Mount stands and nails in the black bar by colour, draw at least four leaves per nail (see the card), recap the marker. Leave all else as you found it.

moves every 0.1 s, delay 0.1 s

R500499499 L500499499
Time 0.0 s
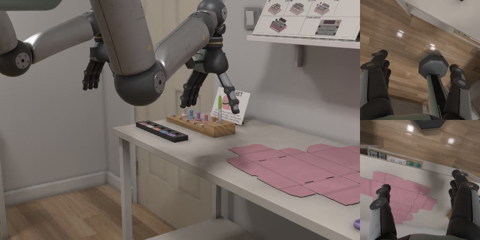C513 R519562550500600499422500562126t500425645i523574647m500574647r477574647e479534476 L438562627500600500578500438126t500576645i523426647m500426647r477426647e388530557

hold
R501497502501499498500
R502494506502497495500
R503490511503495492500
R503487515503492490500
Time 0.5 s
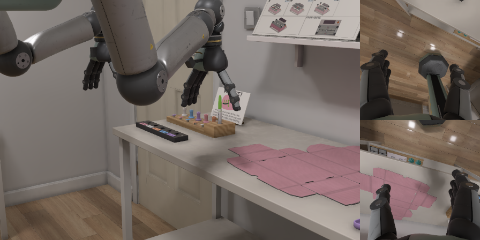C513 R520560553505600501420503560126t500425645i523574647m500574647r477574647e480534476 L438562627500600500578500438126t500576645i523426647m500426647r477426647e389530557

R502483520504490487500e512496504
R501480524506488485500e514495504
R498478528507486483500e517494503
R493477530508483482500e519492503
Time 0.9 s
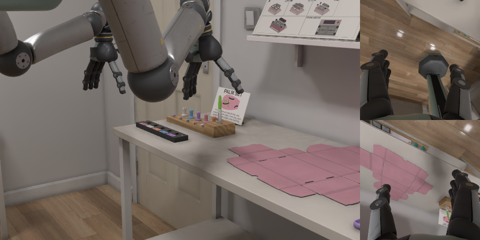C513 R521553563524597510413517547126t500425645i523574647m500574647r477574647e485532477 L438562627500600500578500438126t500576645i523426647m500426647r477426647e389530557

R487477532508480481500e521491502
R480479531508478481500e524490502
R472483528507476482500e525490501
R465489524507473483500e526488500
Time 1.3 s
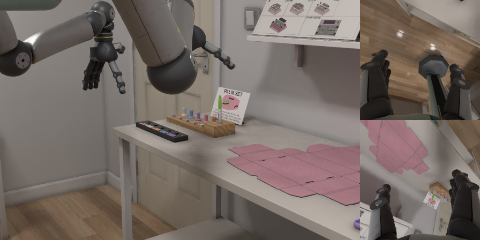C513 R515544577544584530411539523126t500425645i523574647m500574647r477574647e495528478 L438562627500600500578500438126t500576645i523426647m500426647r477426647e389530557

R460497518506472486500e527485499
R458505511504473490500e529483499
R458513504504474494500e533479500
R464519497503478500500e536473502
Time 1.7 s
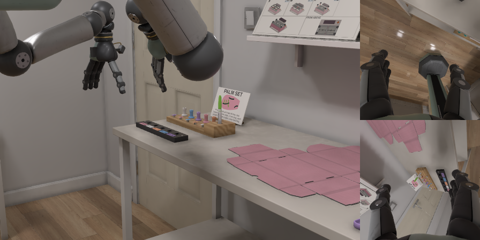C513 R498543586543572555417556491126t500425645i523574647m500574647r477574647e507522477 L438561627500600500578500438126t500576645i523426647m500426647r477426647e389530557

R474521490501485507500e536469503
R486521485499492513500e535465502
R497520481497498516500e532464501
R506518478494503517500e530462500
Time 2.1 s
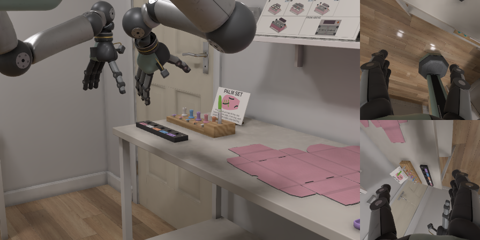C513 R488553581524575562415547476126t500425645i523574647m500574647r477574647e523509478 L438562627500600500578500438126t500576645i523426647m500426647r477426647e389530557

R513516474492508518500e527461500
R519514471490512517500e525461498
R523512467488515516500e521463497
R527510464487517515500e519462495
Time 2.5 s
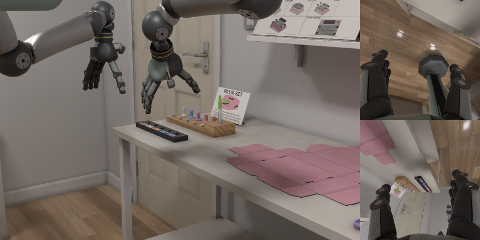C513 R494560569511586551404522485126t500425645i523574647m500574647r477574647e535492477 L438561627500600500578500438126t500576645i523426647m500426647r477426647e389530557

R529508462486519513500e517465493
R530504460486521511500e514468492
R528502459486522509500e512470492
R526500460487522508500e509472493
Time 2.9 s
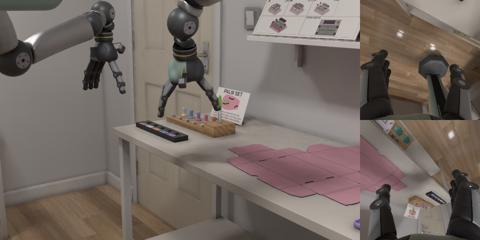C513 R506564552506595530401503511126t500425645i523574647m500574647r477574647e542477473 L438562627500600500578500438126t500576645i523426647m500426647r477426647e388530557

R524498463488522507500e507475493 L499499499
R522496465489521506500e506477492
R519495468490519504500e505481492
R515495473491517503500e503486495
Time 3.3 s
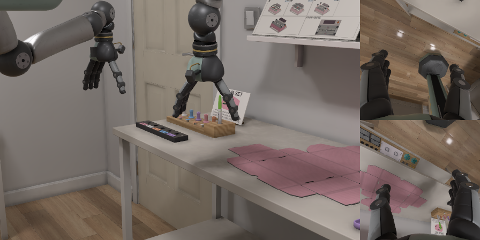C513 R516563536503599512409497542126t500425645i523574647m500574647r477574647e546466468 L438561627500600500578500438126t500576645i523426647m500426647r477426647e388530557

R511495477492514503500e502488497
R508495482494511502500e502491496
R506496487496509501500e501493498
R503497492497505501500
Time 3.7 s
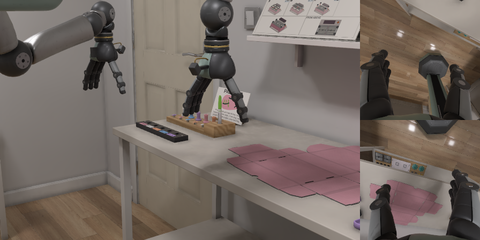C513 R521561527500600502420499560126t500425645i523574647m500574647r477574647e548460464 L438562627500600500578500438126t500576645i523426647m500426647r477426647e388530557

R501498496
hold
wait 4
R498499499
hold
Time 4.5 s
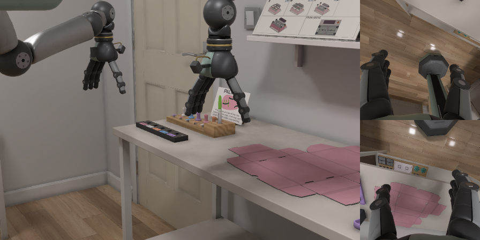C513 R522561525500600500422500562126t500425645i523574647m500574647r477574647e548459464 L438562627500600500578500438126t500576645i523426647m500426647r477426647e388530557

hold
hold
L499499500500501500500
L501498501501503500500
L503497502503508501500
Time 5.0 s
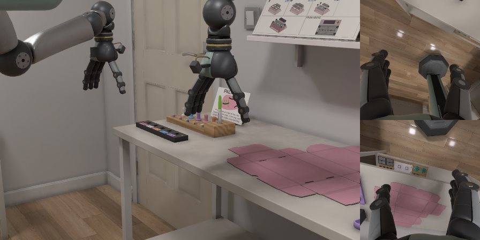C513 R522561525500600500422500562126t500425645i523574647m500574647r477574647e548459464 L438562627500600500578500438126t500576645i523426647m500426647r477426647e389530557

L506496503505513502500
R499499499 L509494505506518503500
L512493506507522504500
L515491507509528505500
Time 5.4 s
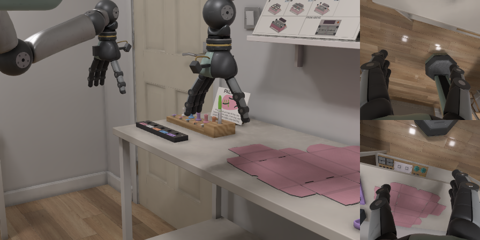C513 R522561525500600500422500562126t500425645i523574647m500574647r477574647e548459464 L441560629497600506565506425126t500576645i523426647m500426647r477426647e389529558

L519490506510533507500
L523489506511537508500
L527489505511541510500
L530489502511545511500
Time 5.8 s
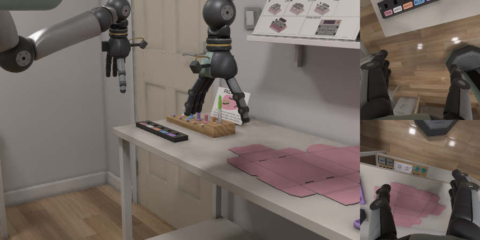C513 R522561525500600500422500562126t500425645i523574647m500574647r477574647e548459464 L448557632494598520529521407126t500576645i523426647m500426647r477426647e389528561

L534488499512550513500
L536490495513552516500
L538492489513555518500
L541494484513559520500
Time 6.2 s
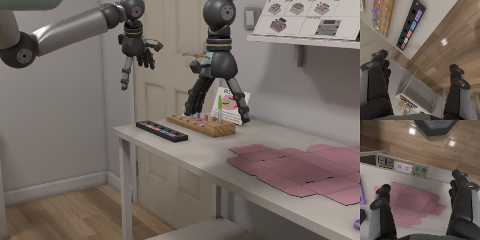C513 R522561525500600500422500562126t500425645i523574647m500574647r477574647e548459464 L464552633499590543449537422126t500576645i523426647m500426647r477426647e390525565

L544496478514563522500
L549495473516567523500e510484519
L557492469516569521500e514475526
L557488470514562515500e515468530
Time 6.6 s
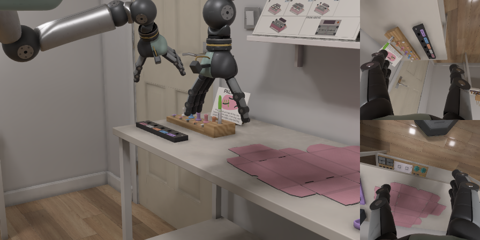C513 R522561525500600500422500562126t500425645i523574647m500574647r477574647e548459464 L485549624519581555402518508126t500576645i523426647m500426647r477426647e392520571

L551484473511554510500e514463532
L540482475509547508500e514460530
L531481476507542507500e513456529
L522482478505538507500e512454527
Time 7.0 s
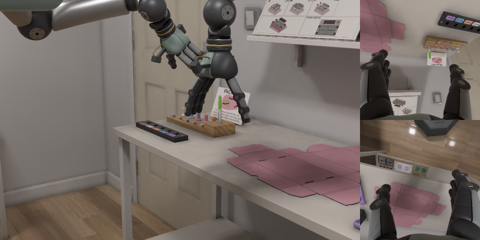C513 R522561525500600500422500562126t500425645i523574647m500574647r477574647e548459464 L506545613544578545433495574126t500576645i523426647m500426647r477426647e398506584

L511484482504534508500e510454523
L502486485504531510500e509453520
L495486485503529511500e509451517
L489487485503526511500e508453513
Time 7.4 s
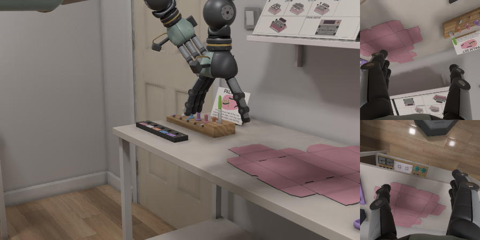C513 R522561525500600500422500562126t500425645i523574647m500574647r477574647e548459464 L514538602553582522490480597126t500576645i523426647m500426647r477426647e402486594

L485487485503524511500e506455510
L480489487502521512500e506456507
L475490491502518513500e503458505
L470491495502516513500e504459503
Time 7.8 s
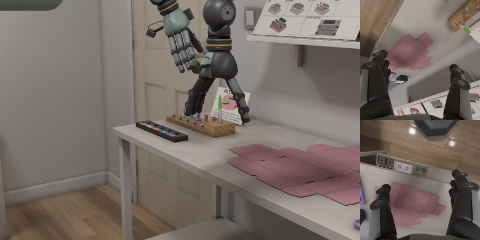C513 R522561525500600500422500562126t500425645i523574647m500574647r477574647e548459464 L508534596544590508529477593126t500576645i523426647m500426647r477426647e403466599

L467492500501513513500
Re500500502 L466491503500511513500e500464500
L465492505500509513500e501461498
L466490507500506512500e500467497
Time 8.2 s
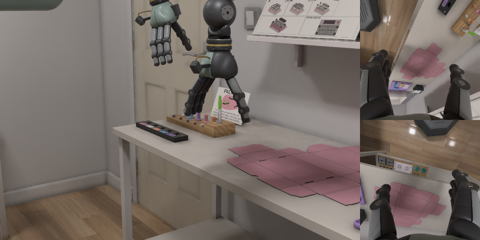C513 R522561525500600500422500562126t500425645i523574647m500574647r477574647e548459464 L496531595529596503550482585126t500576645i523426647m500426647r477426647e403450601

L467490506499505511500e499474497
L469490506499503510500e500476496
L473490507500502509500e500479496
L476492506499502508500e500484496
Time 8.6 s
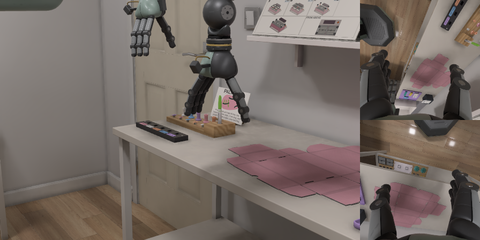C513 R522561525500600500422500562126t500425645i523574647m500574647r477574647e548459464 L480526598511599501561492579126t500576645i523426647m500426647r477426647e401437600

L480493504499501506500e499487497
L485493503500500504500e500489497
L489495502500500503500
L493497501
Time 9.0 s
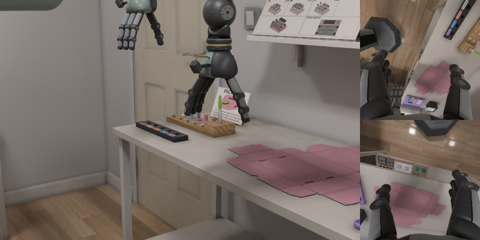C513 R522561525500600500422500562126t500425645i523574647m500574647r477574647e548459464 L472523601502600500562499578126t500576645i523426647m500426647r477426647e399431599

hold
hold
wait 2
L498499499
L497499498
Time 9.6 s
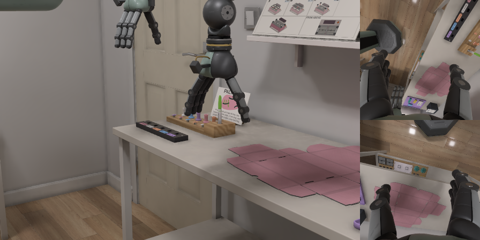C513 R522561525500600500422500562126t500425645i523574647m500574647r477574647e548459464 L470523601500600500562500578126t500576645i523426647m500426647r477426647e399430599

hold
hold
hold
B501501499
B505506497
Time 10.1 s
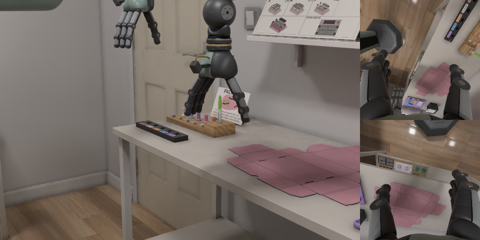C513 R522561525500600500422500562126t500425645i523574647m500574647r477574647e548459464 L470523601500600500562500578126t500576645i523426647m500426647r477426647e398430599

B511512494
L498500502 B517519491
B523525489
B528531486
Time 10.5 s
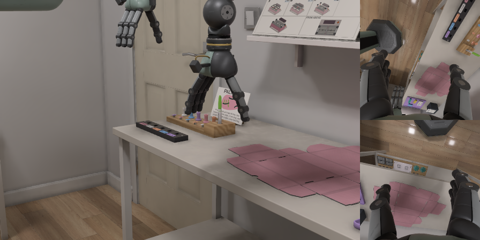C513 R522561528500600500423499563126t500425645i523574647m500574647r477574647e547459468 L471522605500600501564499577126t500576645i523426647m500426647r477426647e400430605

B532536483
B536540481
B540543479
B542546477
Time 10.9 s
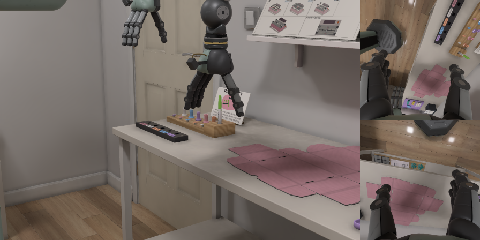C513 R521561544500600500426500567126t500425645i523574647m500574647r477574647e543459481 L474523623500600500567500574126t500576645i523426647m500426647r477426647e403430625

B544548476
B547551475
B548551476
B549553475
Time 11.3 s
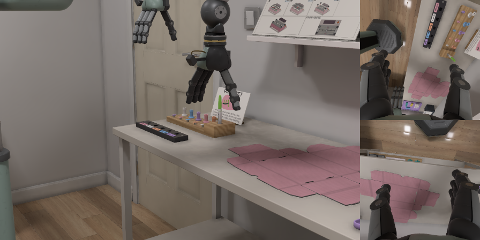C513 R522561563500600500431500572126t500425645i523574647m500574647r477574647e540459499 L481523645500600500573500569126t500576645i523426647m500426647r477426647e410430653

B547551475
B545549476
B543547477
B540543479
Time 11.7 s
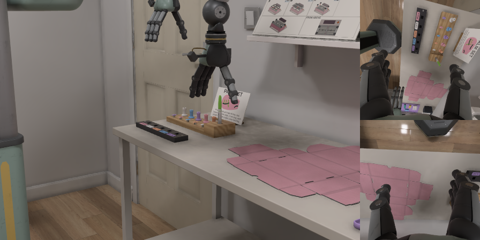C513 R525561585500600500436500577126t500425645i523574647m500574647r477574647e538459519 L490523670500600500577500563126t500576645i523426647m500426647r477426647e420430683

B537540481
B533536483
L499499498500500501500 B528532484
B523526487
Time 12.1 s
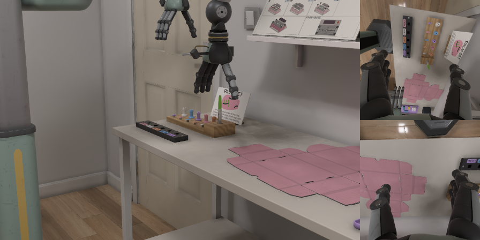C513 R528561601500600500441500581126t500425645i523574647m500574647r477574647e537459535 L498523688500600500581500559126t500576645i523426647m500426647r477426647e429430705

B518520490
B512513494
B506507497
hold
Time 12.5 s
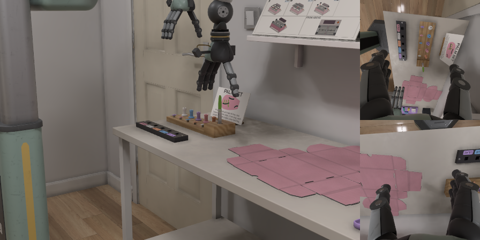C513 R530561610500600500444500583126t500425645i523574647m500574647r477574647e537459543 L503523698500600500583501556126t500576645i523426647m500426647r477426647e434430716

hold
hold
hold
hold
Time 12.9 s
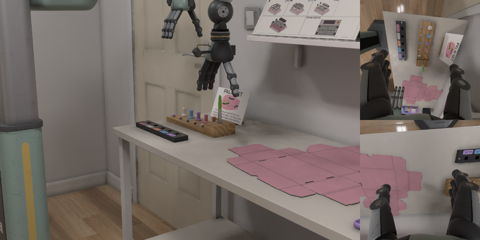C513 R530561609500600500444500583126t500425645i523574647m500574647r477574647e537459543 L503522697500600500583500556126t500576645i523426647m500426647r477426647e435430717

hold
hold
hold
hold
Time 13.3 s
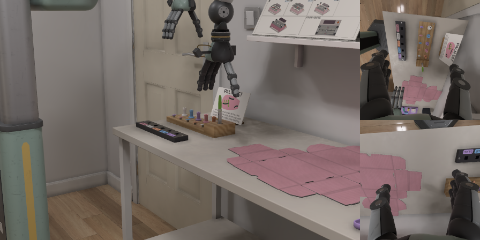C513 R530561610500600500444500583126t500425645i523574647m500574647r477574647e537459543 L503523698499600500583501556126t500576645i523426647m500426647r477426647e435430717

hold
Li500498499r500498499
Li500491496r500491496
Li500483491r500483491
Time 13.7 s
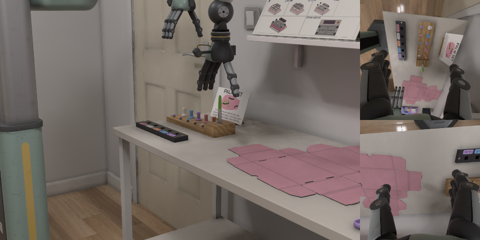C513 R530561610500600500444500583126t500425645i523574647m500574647r477574647e537459543 L503523698500600500583500556126t500576645i523425646m500426647r477425646e435430717

Li500481489r500481489
Li500481487r500481487
Li500486490r500486490
Li500492494r500492494
